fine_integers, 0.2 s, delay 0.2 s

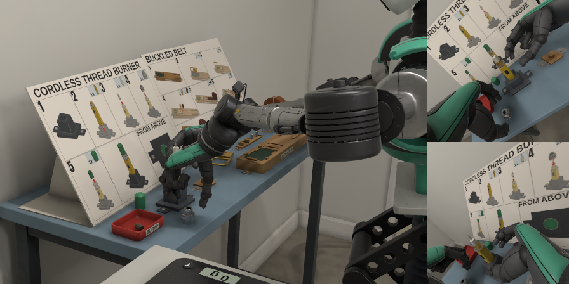R 520 93 84, 1 89 -46, 100 -1 -1, 37, tips 15 21 124, 24 73 125, 6 73 125, -10 40 66, -22 39 60. L 465 214 55, 0 0 -100, -98 19 0, 48, tips 15 -15 124, 23 -79 125, 6 -78 125, -10 -40 66, -21 -40 59. Camera 93 1262 530, 28 -91 -31, -95 -31 3
52013,9291,8429,-15599,-15379,-9474,3725,1452,2063,12400,2406,7276,12532,597,7300,12491,-986,4019,6617,-2151,3868,5953,46486,21424,5465,19997,-24206,68,4816,1479,-1534,12440,2326,-7856,12527,640,-7844,12511,-979,-4019,6579,-2112,-3954,5902

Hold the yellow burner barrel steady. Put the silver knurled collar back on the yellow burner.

52181,12825,6843,-15619,-15115,-9640,3748,1454,2069,12400,2405,7237,12530,595,7322,12480,-991,4007,6608,-2109,3919,5915,46460,21533,5348,19968,-24204,50,4795,1483,-1474,12444,2330,-7889,12529,663,-7896,12522,-984,-4010,6568,-2175,-3962,5858
